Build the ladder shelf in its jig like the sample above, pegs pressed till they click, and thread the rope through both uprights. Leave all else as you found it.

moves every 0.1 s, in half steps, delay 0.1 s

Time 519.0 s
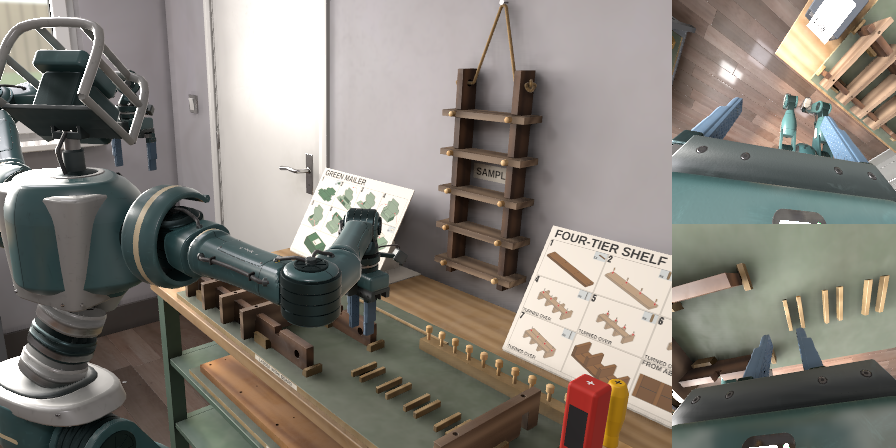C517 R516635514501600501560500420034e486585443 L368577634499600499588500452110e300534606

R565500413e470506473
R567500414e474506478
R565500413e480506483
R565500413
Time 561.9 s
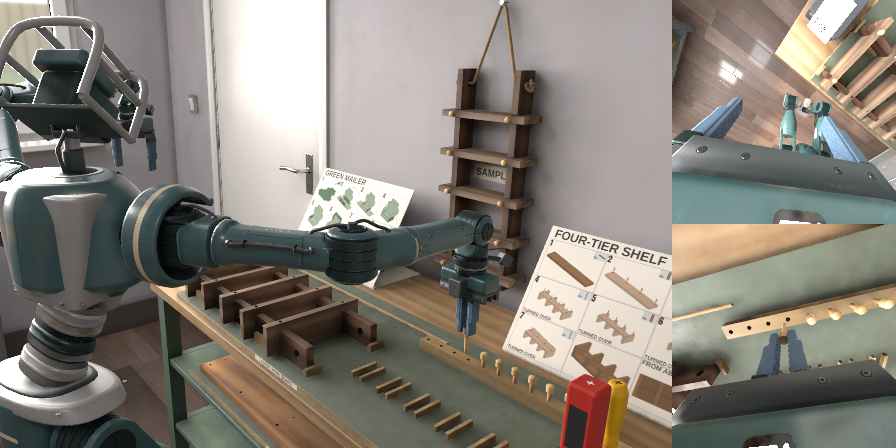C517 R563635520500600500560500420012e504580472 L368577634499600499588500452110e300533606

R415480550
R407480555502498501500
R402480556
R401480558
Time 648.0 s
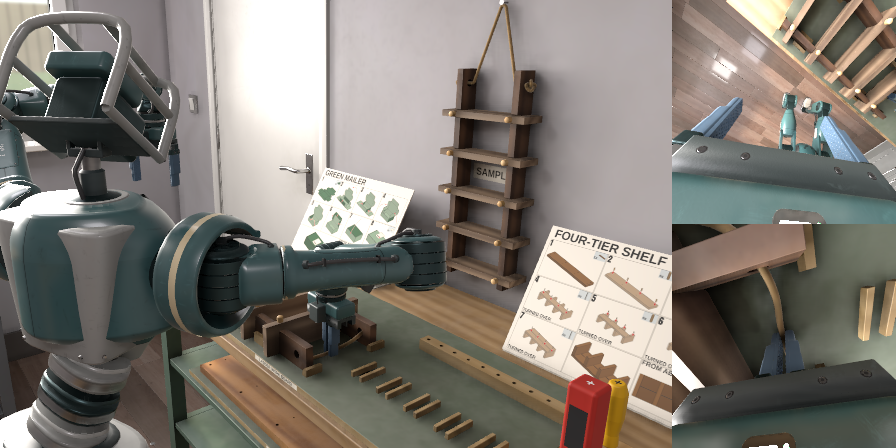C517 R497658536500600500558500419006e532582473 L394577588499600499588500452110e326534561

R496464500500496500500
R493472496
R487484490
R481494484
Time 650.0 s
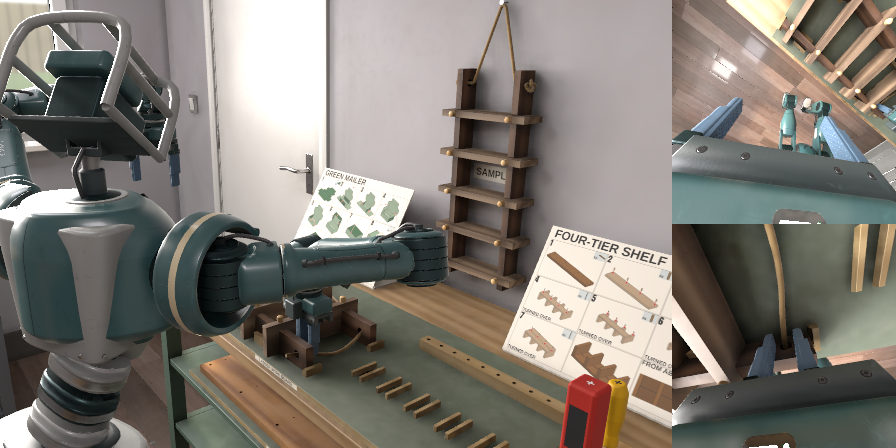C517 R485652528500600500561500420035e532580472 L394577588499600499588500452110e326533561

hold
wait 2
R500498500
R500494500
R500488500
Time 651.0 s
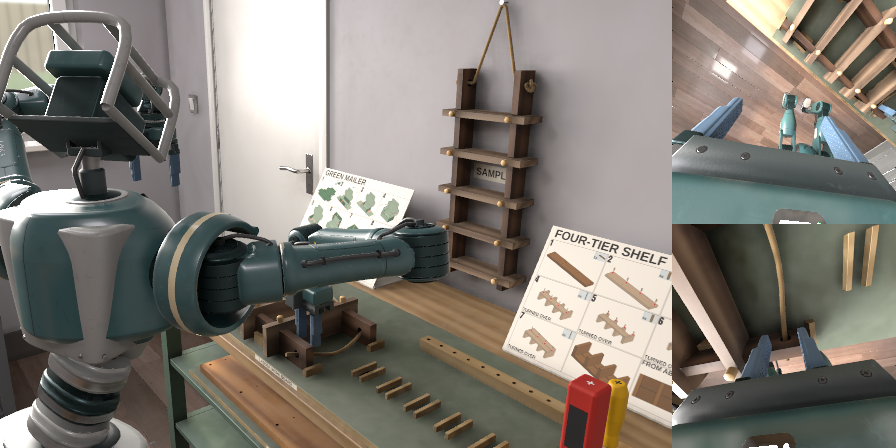C517 R485644528500600500560500420038e532577471 L394577588499600499588500452110e326533561

R476472481
R465490473
R462508473
R469522477
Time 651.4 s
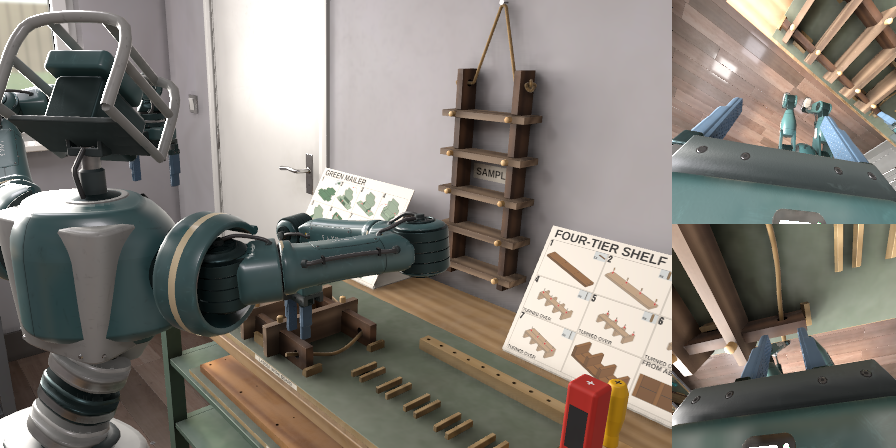C517 R479640523501600501560500420038e532576471 L394577588499600499588500452110e326533561

R482540487e499514509
R493552496e499516509
R500554500
R502548501
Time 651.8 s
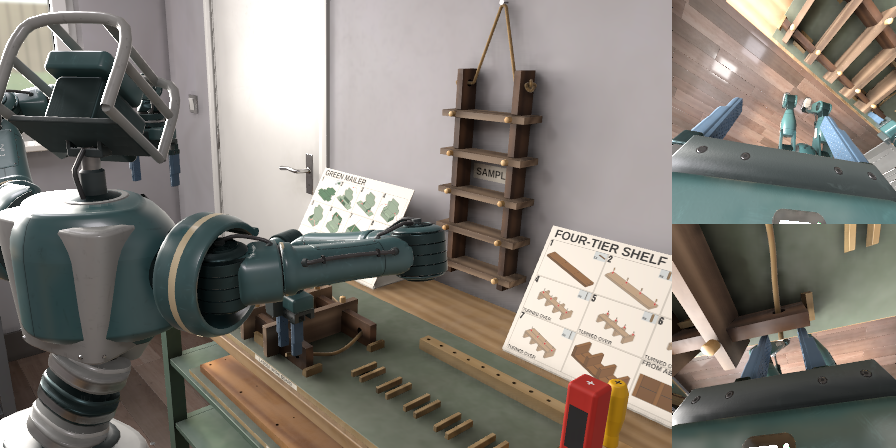C517 R476650521501600500560500420038e532579473 L394577588499600499588500452110e326534561

R502528501
R500510500
hold
hold
R500500500499500502462
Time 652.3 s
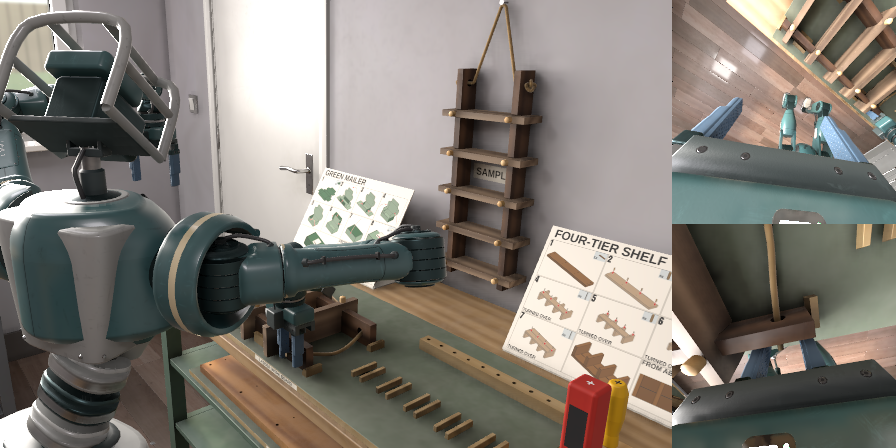C517 R477654521501600500560500420038e532581474 L394577588499600499588500452110e326534561

hold
R500500500500500500500
hold
hold
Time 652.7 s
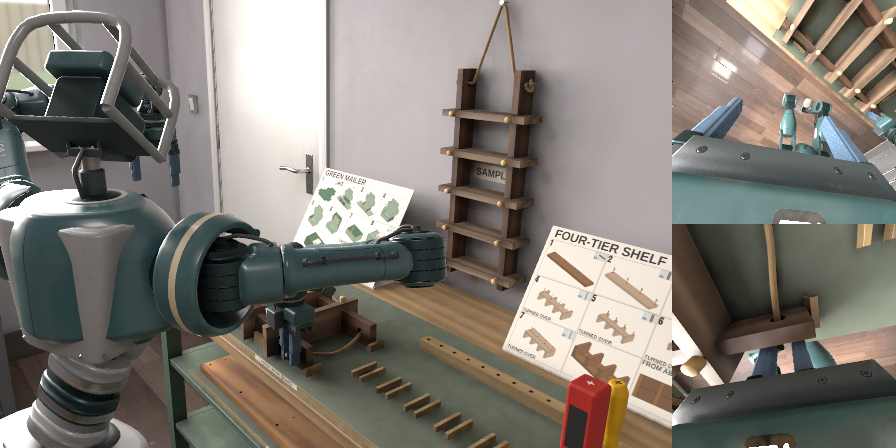C517 R477654521500600500560500420010e532581473 L394577588499600499588500452110e326534561

hold
hold
hold
R492496490498494503500
R483496478499486506500
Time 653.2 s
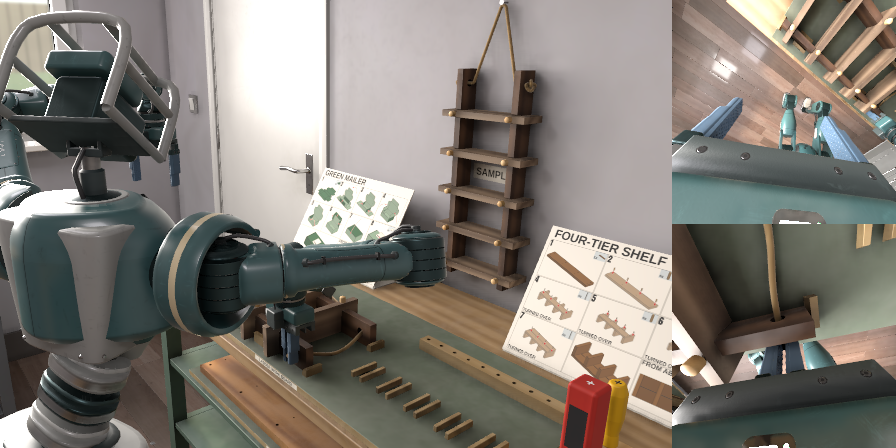C517 R476654521500600500560500420006e532581473 L394577588499600499588500452110e326534561

R486496473498482508500
R494498471498480508500
R508498467498476508500
R518500462498470508500
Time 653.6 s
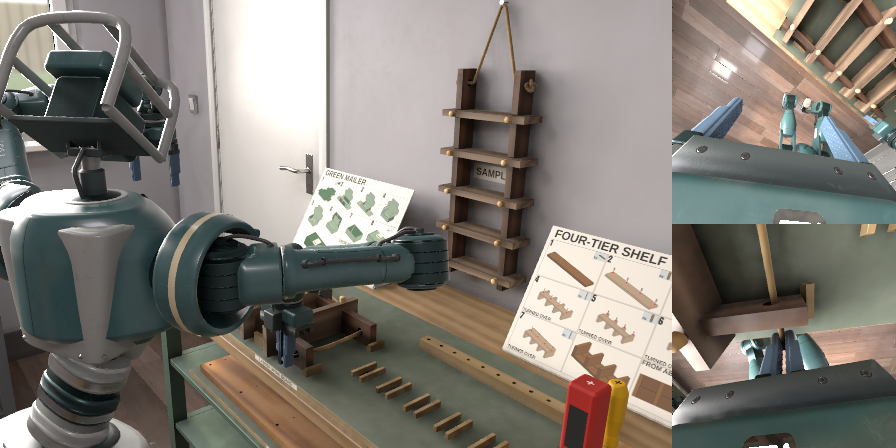C517 R474653515495600498571502429006e533582467 L394577588499600499588500452110e326534561

R527500458497466510500
R531500456497464510500
R532498454498464511500
R532498454498464511500
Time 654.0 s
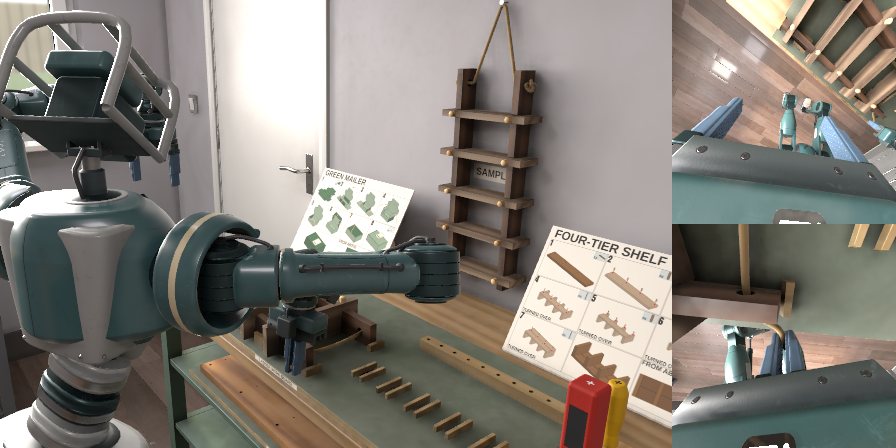C517 R480653506489599494586506449006e535582452 L394577588499600499588500452110e326534561

R533500452497462510500
R536500451498462508500
R547500444501462505500
R557500434502462504500
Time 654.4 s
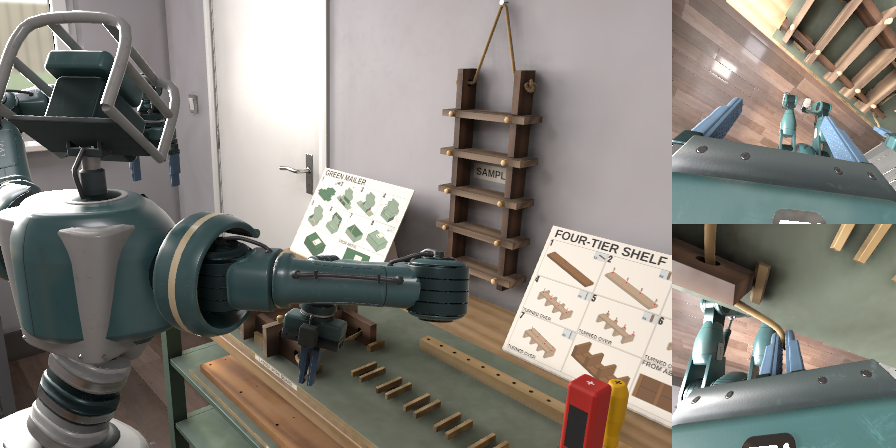C517 R488653496484598489596512474006e533582436 L394577588499600499588500452110e326534561

R567500426506462501500
R572500422507460500500
R574500421507460500500
R574500421507462500500e432506399
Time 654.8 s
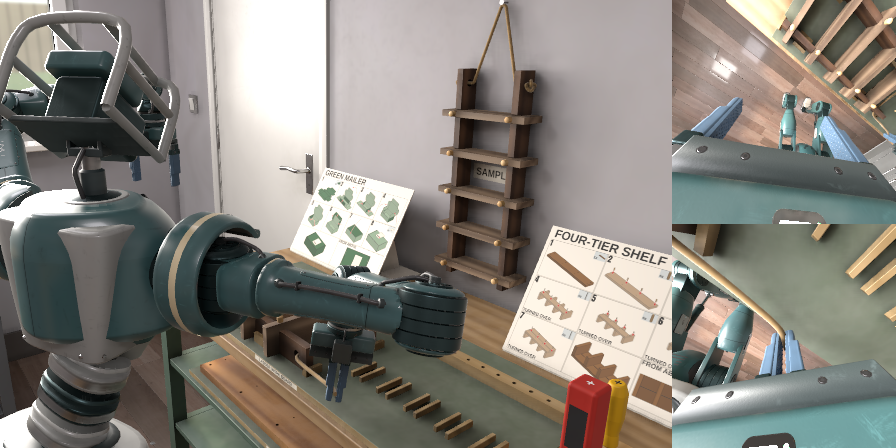C517 R502653480486599490599514502006e523582411 L394577588499600499588500452110e326534561

R575500424507462500500e431510408
R574502425508464498500e433508425
R570504432508470495500e439506441
R563504440507476492500
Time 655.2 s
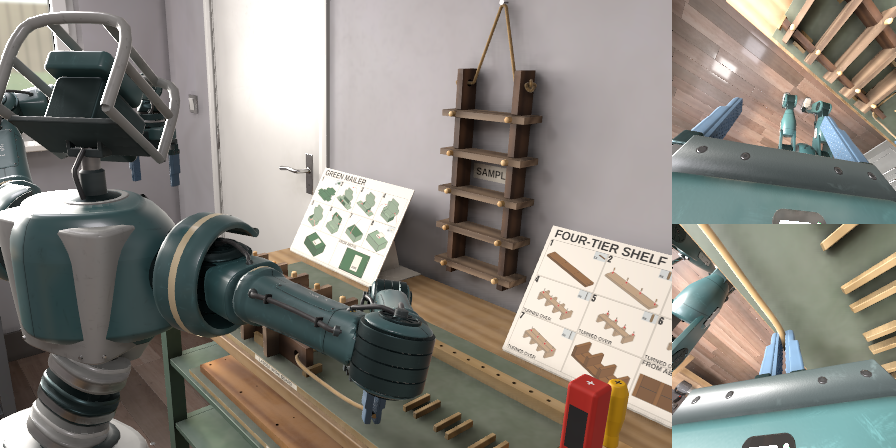C517 R518653464489599493595513528006e509584394 L394577588499600499588500452110e326534561

R562504446508478491500
R561506448508480491500
R554508451505484491500e464502474
R546510457504490493500
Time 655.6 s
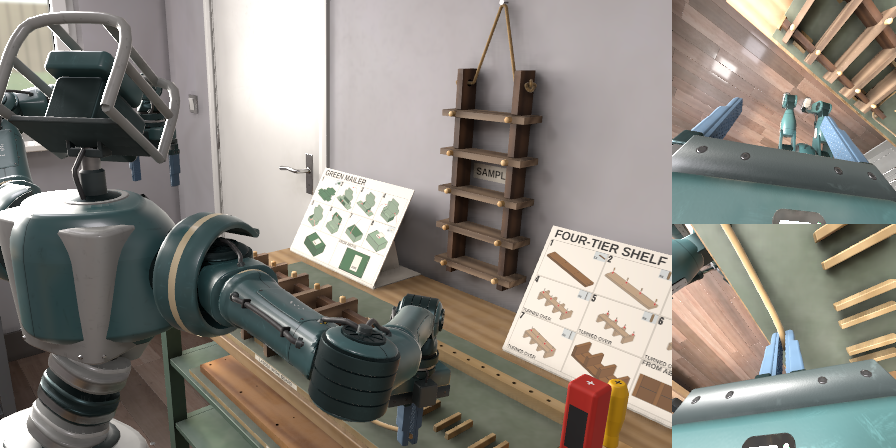C517 R531654452496600497590505542006e500584388 L394577588499600499588500452110e326534561

R535514467504496493500
R529514475503498495500
R516510484
R506504494501500498500
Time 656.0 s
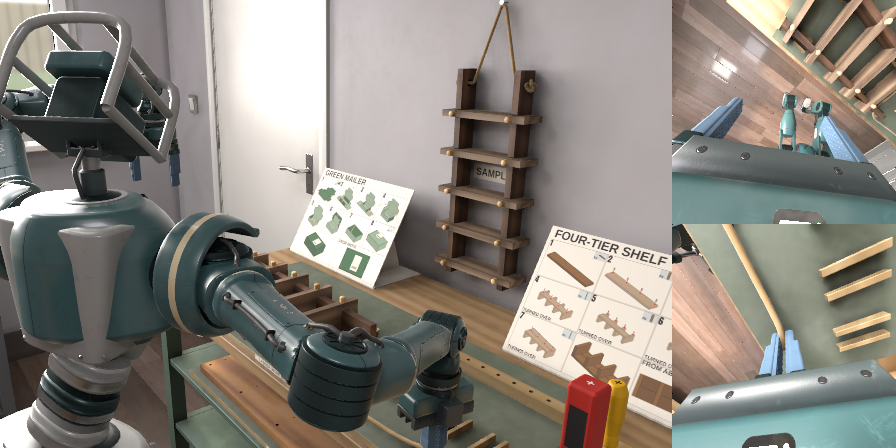C517 R538657445500600499589500546006e497584386 L394577588499600499588500452110e326534561

hold
hold
hold
hold
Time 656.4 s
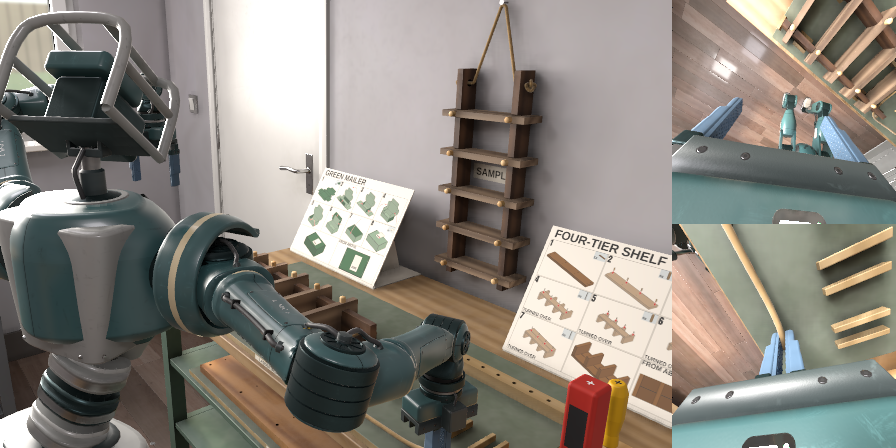C517 R539657445500600500589500546006e497584385 L394577588499600499588500452110e326534561

R500500500502500501534
hold
hold
hold
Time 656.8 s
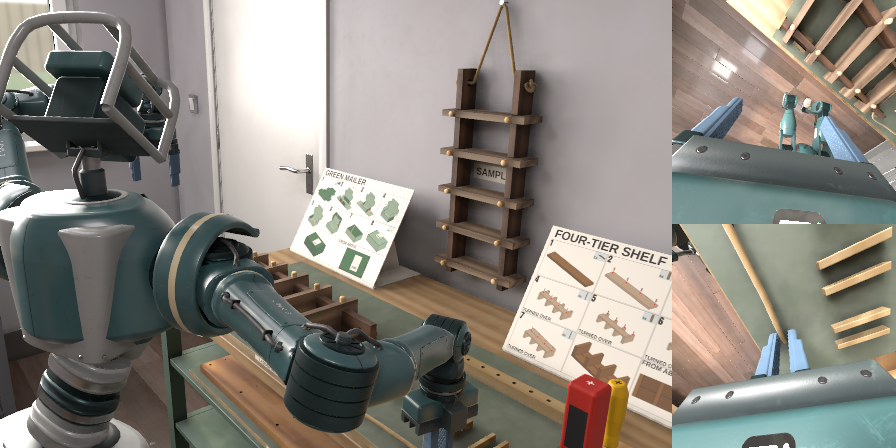C517 R539657445500600501589500546022e497584385 L394577588499600499588500452110e326534561

hold
hold
hold
R500498500
R500496500
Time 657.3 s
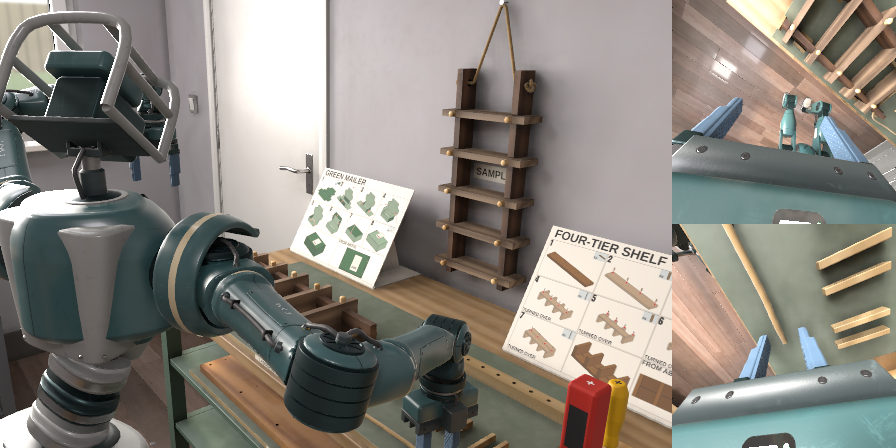C517 R539657445500600501589500546040e497584385 L394577588499600499588500452110e326534561

R500494500
R500490500
R500472500
R497452501500500500520e494502499
